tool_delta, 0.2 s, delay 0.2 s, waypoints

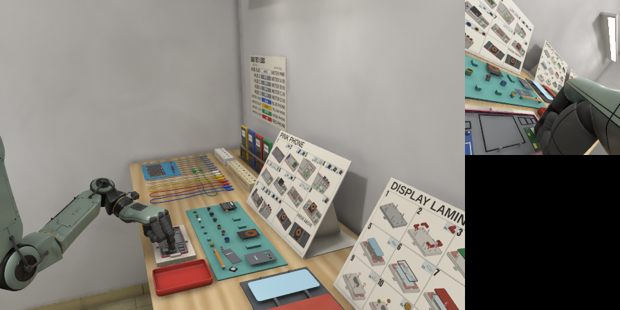R -215 570 985, 42 88 -21, 78 -47 -41, 0, tips 28 53 97, 23 59 149, 8 53 89, -13 48 80. Camera 603, -2 29 96, 100 5 0

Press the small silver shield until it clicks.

R488491486501500500500t500500500i500497499m500500500r500500500
